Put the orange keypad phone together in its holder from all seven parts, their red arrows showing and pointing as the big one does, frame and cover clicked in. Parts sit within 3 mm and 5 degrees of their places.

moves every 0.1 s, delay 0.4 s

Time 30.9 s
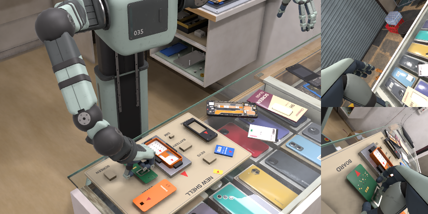C537 R490704446500600498574501567027t513512591i513567592m505536562r492533555e442610472 L597629520500600501450499586081t513510603i518411604m503411605r489410602e589588605

R499497501
R499495501t500504499i500496499m500500497r500500497
R499492501m500500497
R499489501r500500498
Rm500500497r500500498
Rr500500498
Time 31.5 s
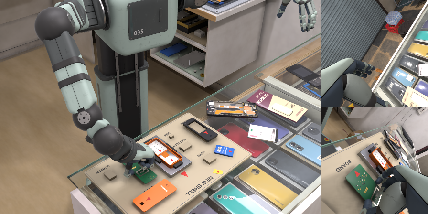C537 R490703446500600498574501567023t513514590i513564591m505536559r492533553e442609472 L597629520500600501450499586081t513510603i518411604m503411605r489410602e589588605

R500499501
Rm500501498r500501498
hold
hold
hold
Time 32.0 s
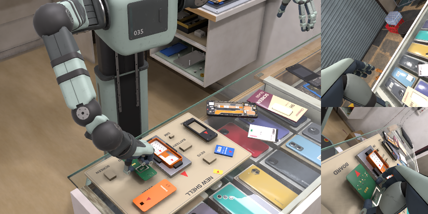C537 R490700446500600498574501567023t513515590i513564591m505537556r492534550e441607473 L596629520500600501450499586081t513510603i518411604m503411605r489410602e589588605

R500499502t501503500r500501499
hold
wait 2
R500495501499510500500
R501490503498520500500e482488506
R502488505498528500500
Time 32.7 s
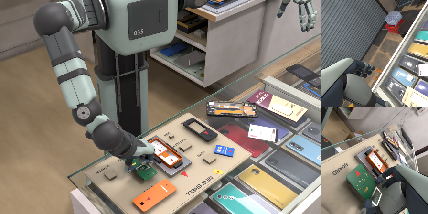C537 R490700446500600498574501567024t514514591i513564591m505538554r492535548e441607473 L596629520500600501450499586081t513510603i518411604m503411605r489410602e589588605

R504489507498532500500
R505492507498535501500
R507494507497535501500
R507496508497535501500
R507497508498534501500
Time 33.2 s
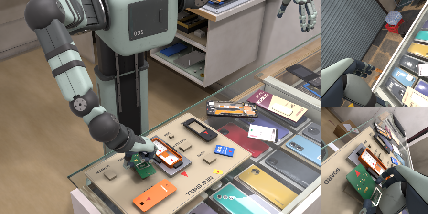C537 R491697447500600496591502541024t514514591i513564591m505538554r492535548e433601477 L596629520500600501450499586081t513510603i518411604m503411605r489410602e589588605

R507499508498534501500
R507499507498535502500
R507499507498535502500
R507499507498535502500e535489506
R507500507499535502500
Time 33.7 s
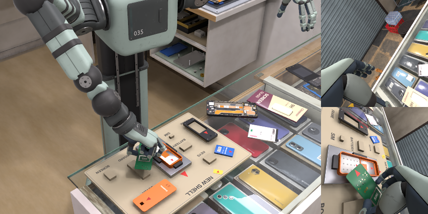C537 R494695451495600494598504480024t514514591i513564591m505538554r492535548e431593482 L596629520500600501450499586081t513510603i518411604m503411605r489410602e589588605

R506500506499535503500
R506500506499535503500
R506499507500536503500
R506500506500536502500
R505500505500536502500
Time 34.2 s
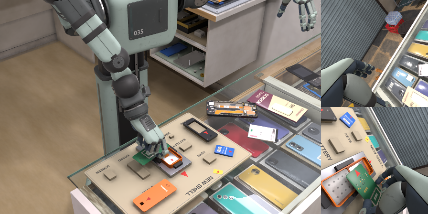C537 R498695454488599497567505426024t514514591i513564591m505538554r492535548e451587486 L597629520500600501450499586081t513510603i518411604m503411605r489410602e589588605

R505500506500535502500
R505500506500535503500
R505500506501535502500
R505501505501535502500
R504501505502535502500
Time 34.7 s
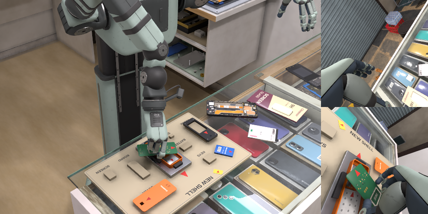C537 R502695458485599506509507401024t514514591i513564591m505538554r492535548e473589494 L597629520500600501450499586081t513510603i518411604m503411605r489410602e589588605

R503501504502534502500
R501501503501529501500
R500502502501522501500
R499501501501513500500
hold
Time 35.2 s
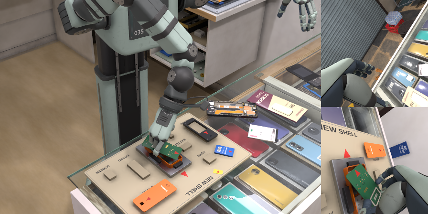C537 R506695461488598517448509415024t514514591i513564591m505538554r492535548e485598496 L597629520500600501450499586081t513510603i518411604m503411605r489410602e589588605

hold
hold
hold
hold
R497500500
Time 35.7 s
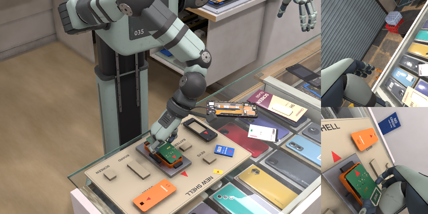C537 R506696462493597521427509433024t514514591i513564591m505538554r492535548e487602495 L597629520500600501450499586081t513510603i518411604m503411605r489410602e589588605

hold
hold
hold
R498501500499499500500
R498503500498499500500
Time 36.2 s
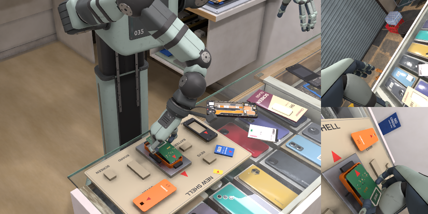C537 R506696462493597521427509432024t514514591i513564591m505538554r492535548e487602495 L597629520500600501450499586081t513510603i518411604m503411605r489410602e589588605

R498504501498499500500t499504499
R498503501
R498501500
R498501499500500501500
R498502499498500503500
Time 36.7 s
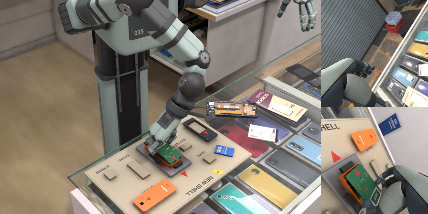C537 R506697461493598520428508432024t514514591i513564591m505538554r492535548e487602495 L597629520500600501450499586081t513510603i518411604m503411605r489410602e589588605

R500502500496500504500
R500502501496500504500
R500503501497500503500
R499502500
Rt500503499i500497500
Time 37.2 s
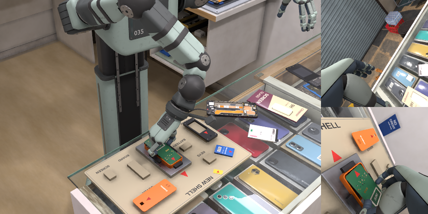C537 R506698461490598517428505431024t513514591i513564591m505538554r492535548e490604496 L597629520500600501450499586081t513510603i518411604m503411605r489410602e589588605

R499500500t500501500i500499500
Rt500499500i500502500
Ri500503500
Rt499498500i499503500
Ri499503500
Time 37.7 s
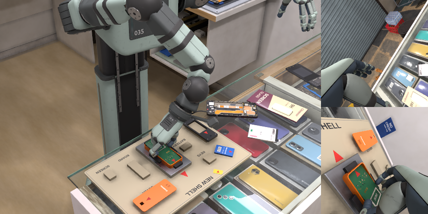C537 R506699461486598514428500431022t513515590i514562591m505538554r492535548e492606498 L597629520500600501450499586081t513510603i518411604m503411605r489410602e589588605

Rt498497500i499504500
Ri500504500
Rt500498500i500502500
Rt501499500
Rt502499500m500499504r500499504
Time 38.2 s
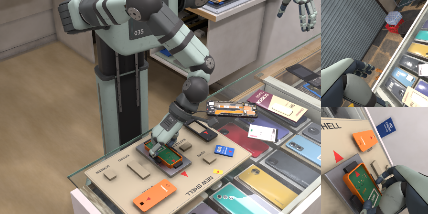C537 R506699461486598514428500431026t512513591i513566591m505538554r492535548e492606498 L597629520500600501450499586081t513510603i518411604m503411605r489410602e589588605

R498497500m500499506r500498505
R498495500m500499506r500498505
R499492501m500500505r500500504
R499491501r500500503
R499493501
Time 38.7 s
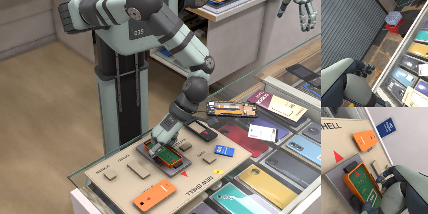C537 R506699461486598514428500431029t512510591i513568591m505537557r492534551e492606498 L597629520500600501450499586081t513510603i518411604m503411605r489410602e589588605

hold
hold
hold
R503497499498496498500t500503500i500497501
R509494497497492497500t501507500i501493501
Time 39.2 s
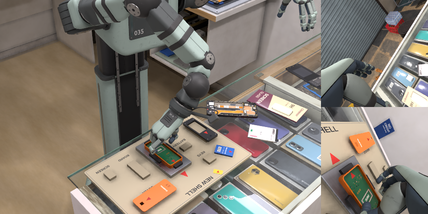C537 R506696461486598514428500431029t513510591i513568591m505536562r492534555e492604499 L597629520500600501450499586081t513510603i518411604m503411605r489410602e589588605

R518493493496489495500t501510500i501490501
R527495489496487494500t501506500i500498499
R536497485496486494500t501511497i502490496m500500498r500500499e507508504
R541498483496485494500t500497500i500498500m500500501r500500501e509516500
R543500483496485493500t500498500i500497501m500500501e509518499
R541502483496486493500t500499501m500500501r500500501e508521497
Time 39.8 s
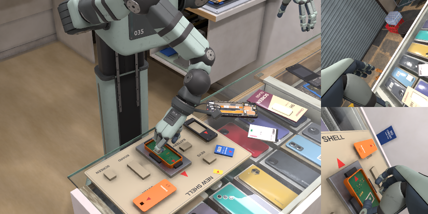C537 R512694459490599508437500423019t513517591i514561592m505537562r492534555e492602501 L597629520500600501450499586081t513510603i518411604m503411605r489410602e589588605

R535507486496486493500e506519496
R527512489497487493500t500503499i501496498r500500499
R518518493498488493500t501512495i502487494m500500498r500500498
R510522496499491494500t500502500i500498500m501500500r500500499
R503516498499495497500t500499501i499503502m500500501
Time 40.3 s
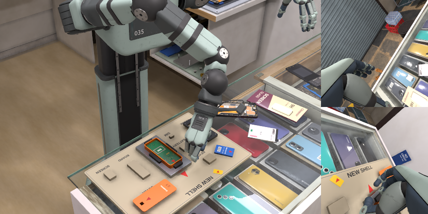C537 R532694450499600500457500410015t514519590i514558591m505536562r492534556e496609500 L597629520500600501450499586081t513510603i518411604m503411605r489410602e589588605

R500506500m500500501r500500501
hold
R499499501500500499500
R498499501i500501500
hold
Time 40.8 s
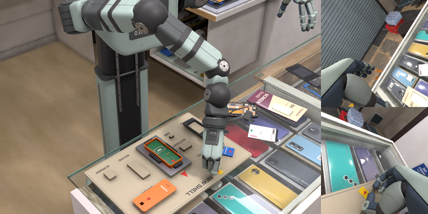C537 R542703446508600497474500404008t514524590i515554591m505536562r492534555e496615498 L597629520500600501450499586081t513510603i518411604m503411605r489410602e589588605

hold
R500503501500500501500
R501507501499500502500
R501507501
R499505501
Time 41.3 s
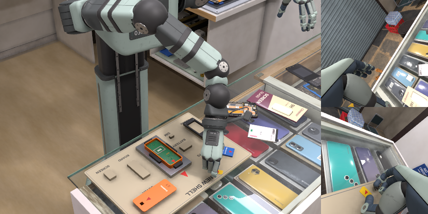C537 R542703446509600497474500403012t514522590i514557592m505536562r492534555e496615497 L597629520500600501450499586081t513510603i518411604m503411605r489410602e589588605

R498503500
hold
hold
hold
Rt500503500i500497500
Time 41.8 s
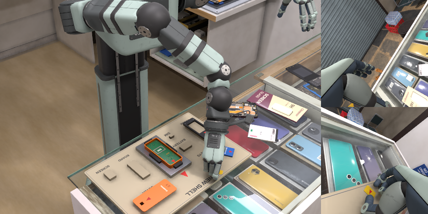C537 R543706446507600496474498403012t514522590i514557591m505536562r492534555e498618498 L597629520500600501450499586081t513510603i518411604m503411605r489410602e589588605

Rt500505500i500496500
hold
Ri500496501
Ri500496501
Ri500496501
Rt500502500i500495500
Ri501495500
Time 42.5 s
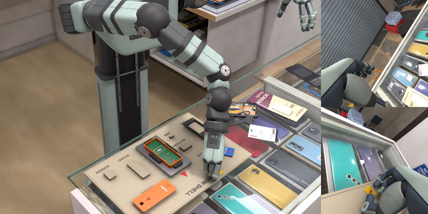C537 R543706446507600496474498403006t514526590i515554591m505536562r492534555e498618498 L597629520500600501450499586081t513510603i518411604m503411605r489410602e589588605

Rt500500499i500498499
Rt501502498i501497498m500500498r500500498
Rm500500497
R499500502t501504499i501496499r500500497
R499497502m500500497
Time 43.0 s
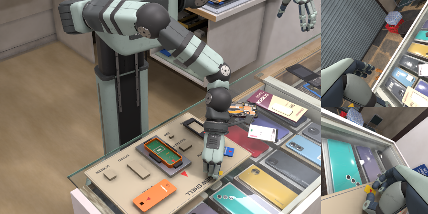C537 R543705446507600496474498404004t514527591i515550592m505536562r492534555e498618498 L597629520500600501450499586081t513510603i518411604m503411605r489410602e589588605

R499495501m500500497r500500498
R498492500r500500498
R498491500
R498492501m500501498r500501498e497499497
hold
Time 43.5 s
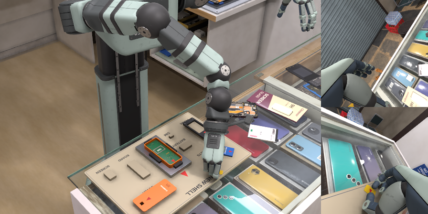C537 R543705447507600497474499403004t515526590i516550592m505536559r492534552e498617498 L597629520500600501450499586081t513510603i518411604m503411605r489410602e589588605

hold
hold
hold
R497495501500489500500
R495491502500478501500
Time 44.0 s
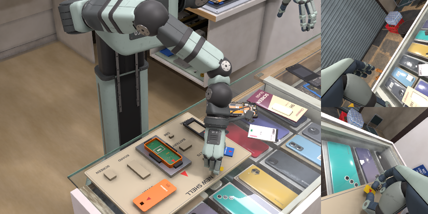C537 R543702447507600497474499403004t515526590i516550592m505537555r492535550e497616498 L597629520500600501450499586081t513510603i518411604m503411605r489410602e589588605

R492489503500470501500
R490490505501467501500
R488491506500464501500
R487493507500464500500
R486496508500464500500
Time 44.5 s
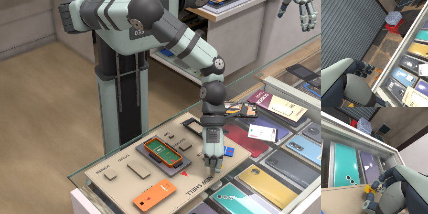C537 R542700447506600498500498400004t515526590i516550592m505537555r492535550e490608494 L597629520500600501450499586081t513510603i518411604m503411605r489410602e589588605

R486497508500464501500
R486497508499463501500
R486497507499463500500
R486499507499463500500
R487499507499463500500
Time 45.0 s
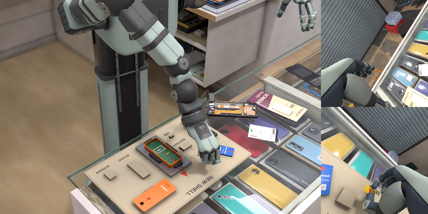C537 R535697450504600501560498420004t515526590i516550592m505537555r492535550e473597487 L597629520500600501450499586081t513510603i518411604m503411605r489410602e589588605

R487499507498463500500
R486499507498464499500
R486499507499464499500
R486499508499463499500
R486499507498463499500
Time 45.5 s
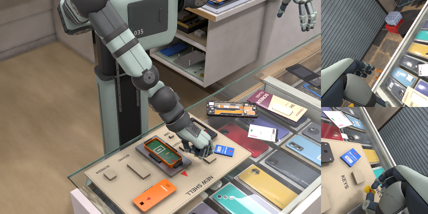C537 R528696454502600500597498475004t515526590i516550592m505537555r492535550e460597481 L597629520500600501450499586081t513510603i518411604m503411605r489410602e589588605

R486500507498464499500
R486500507499464499500
R486499507499463499500
R486500507499464498500
R486500507499464498500
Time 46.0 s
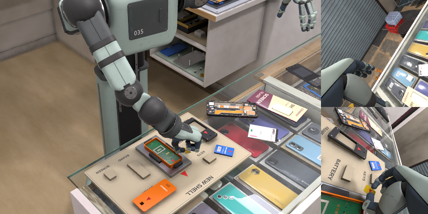C537 R521696457503600498592498540004t515526590i516550592m505537555r492535550e458602478 L597629520500600501450499586081t513510603i518411604m503411605r489410602e589588605

R485500507499464498500
R485500507500464499500
R486500507500464499500
R486501507500464498500
R486502507500464498500
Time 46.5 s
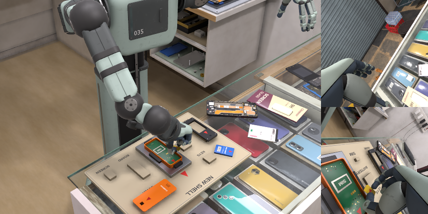C537 R515696460507600500548497588004t515526590i516550592m505537555r492535550e462608477 L597629520500600501450499586081t513510603i518411604m503411605r489410602e589588605

R486502507500464498500
R488502506501464498500
R490502505501465498500
R493503503501470499500
R495503502501477499500
